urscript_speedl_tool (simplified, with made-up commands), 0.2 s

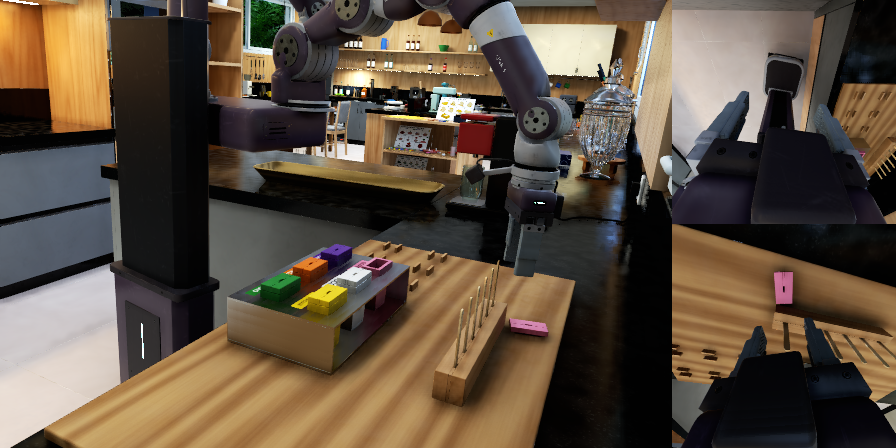R 307 269 808, -2 100 1, -7 1 -100, 56. L -69 67 1479, 0 100 0, 79 0 -61, 94. Base. Camera 404, 1 27 96, 100 -6 0

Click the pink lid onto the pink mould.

right: speedl(in_tool([0.097, 0.025, 0.189, -0.03, 0.02, 0.58]), a=5)
right: rq_move(103)
left: speedl(in_tool([0.002, 0.001, 0.001, 0.00, 0.00, 0.00]), a=5)
left: rq_move(0)
set_base([0.000, 0.000, 0.00])
